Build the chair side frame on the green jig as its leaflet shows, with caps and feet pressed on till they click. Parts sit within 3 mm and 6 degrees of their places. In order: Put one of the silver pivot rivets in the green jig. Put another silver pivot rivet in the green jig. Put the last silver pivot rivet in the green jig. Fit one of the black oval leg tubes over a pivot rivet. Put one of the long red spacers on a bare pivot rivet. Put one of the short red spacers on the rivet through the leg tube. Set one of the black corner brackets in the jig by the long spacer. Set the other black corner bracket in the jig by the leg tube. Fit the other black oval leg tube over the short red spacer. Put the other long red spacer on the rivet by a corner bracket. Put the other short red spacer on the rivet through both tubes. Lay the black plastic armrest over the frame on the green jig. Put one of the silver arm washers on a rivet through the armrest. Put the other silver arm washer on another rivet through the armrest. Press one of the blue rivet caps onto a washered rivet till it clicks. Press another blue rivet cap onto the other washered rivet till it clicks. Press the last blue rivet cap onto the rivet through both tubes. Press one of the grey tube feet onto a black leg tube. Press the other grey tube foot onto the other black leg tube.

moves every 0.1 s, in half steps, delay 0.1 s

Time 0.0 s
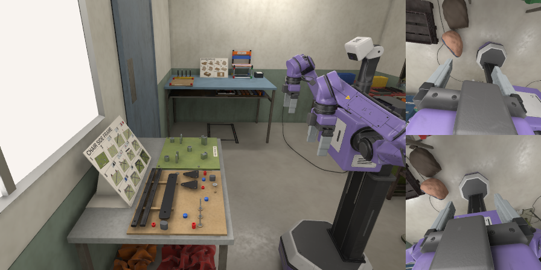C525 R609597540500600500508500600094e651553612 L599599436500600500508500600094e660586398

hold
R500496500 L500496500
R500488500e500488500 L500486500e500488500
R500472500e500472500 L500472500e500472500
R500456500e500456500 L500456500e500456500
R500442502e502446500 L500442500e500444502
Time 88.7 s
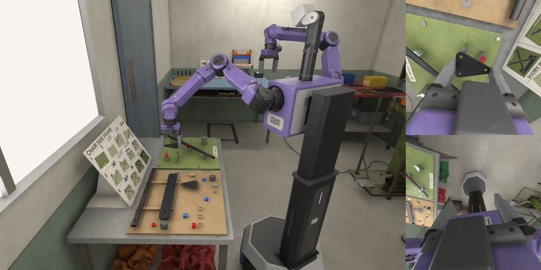C525 R597564614500600500589500546094e681520618 L458652542500600500400500501077e522547564

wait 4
L502502500
L500506502
L500510502
L500512502
L500514502e497512507
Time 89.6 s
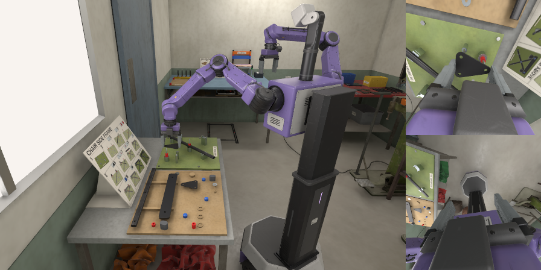C525 R597564614500600500589500546094e681520618 L458653542500600500400500501077e522548564

L500514502
L500514502
L500514500
L500514500
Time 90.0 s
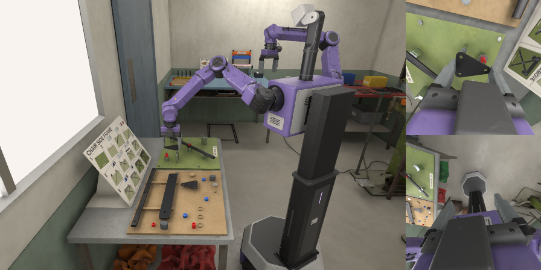C525 R597564615500600500589500546094e681520618 L458655543500600500400500501077e521550565

L500512500
L500512500
L500514500
L502514500
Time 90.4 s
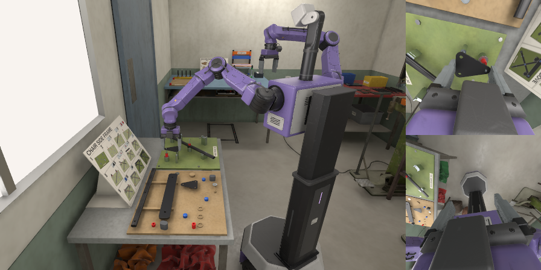C525 R597564614500600500589500546094e681520618 L458658542500600500400500501077e520551565

L502514500
L502514500
L500514500
L500514500
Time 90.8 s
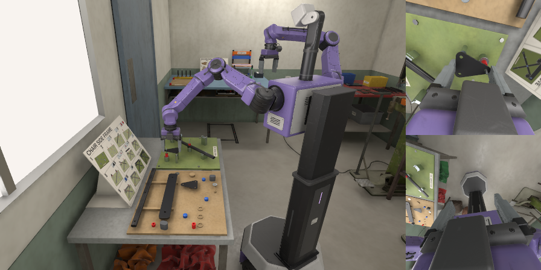C525 R597564614500600500589500546094e681520618 L458660543500600500400500501077e519552565

L500514500
L500514500
L500512500
L500512500
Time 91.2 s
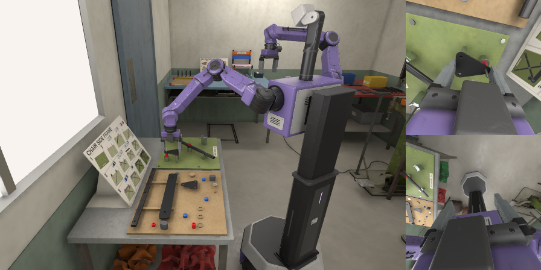C525 R597564614500600500589500546094e681520618 L458662542500600500400500501077e519553565

L500510500
L502508500
hold
hold
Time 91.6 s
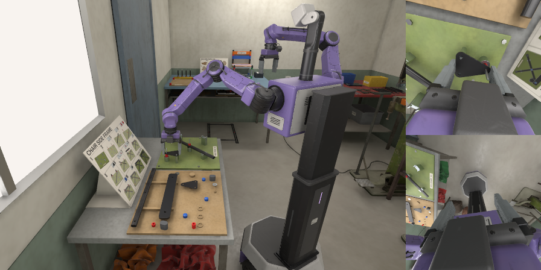C525 R597564614500600500589500546094e681520618 L458664543500600500400500501077e518554565

hold
L500502500500500500510
hold
hold
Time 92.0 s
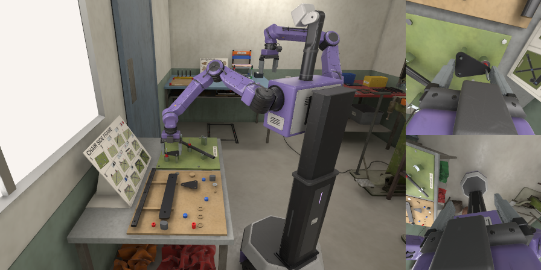C525 R597564614500600500589500546094e681520618 L458664543500600500400500501087e518554565

hold
L500496500
L500484500
L502466498
L506438487e522464501
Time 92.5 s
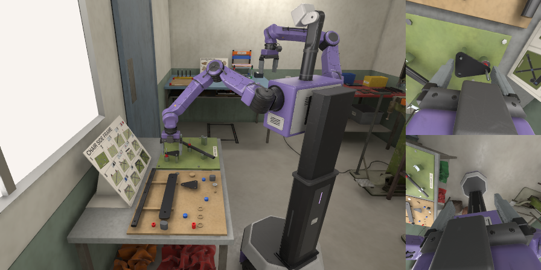C525 R597564614500600500589500546094e681520618 L458663543500600500400500501087e519553565

L514416470e528448496
L527420437e524444486
L542442405e510448472
L553482381e492464463
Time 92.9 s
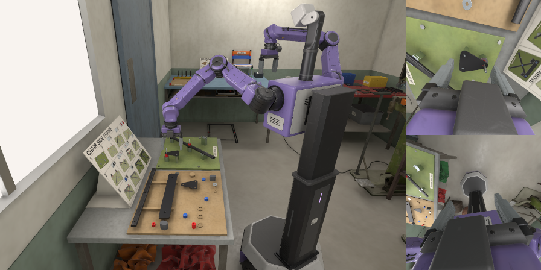C525 R597564615500600500589500546094e681520618 L460652537499600500400499501087e522545563

L555512370e475480455
L557534368e462494447
L557544368e453502440
L557546368e450508433
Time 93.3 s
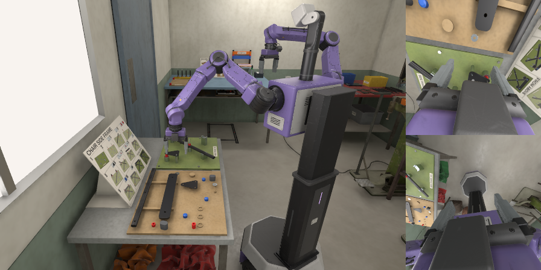C525 R597564614500600500589500546094e681520618 L469653517500600501400500501087e518542555

L557546370e447512427
L558546372e448518421
L555546379
L547544394
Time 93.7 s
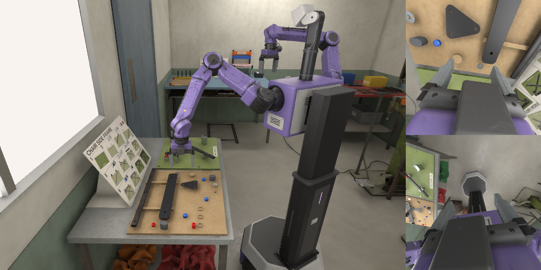C525 R597564614500600500589500546094e681520618 L478660497500600501400500502087e509544543

L540538413
L527528437
L520522459
L511514476
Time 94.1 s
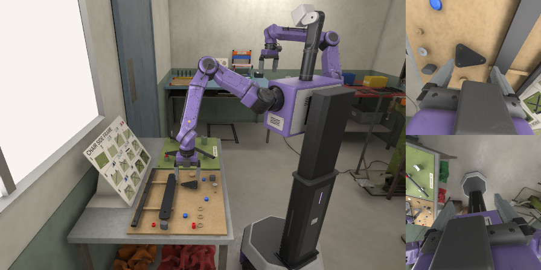C525 R597564614500600500589500546094e681520618 L484666483500600501400500501087e504547533

L506510487
hold
hold
hold
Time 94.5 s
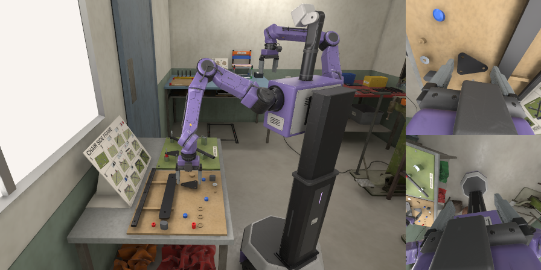C525 R597564614500600500589500546094e681520618 L485668481500600500400500501087e504548531

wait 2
L501508504
L501516506
L501522506
L501522504
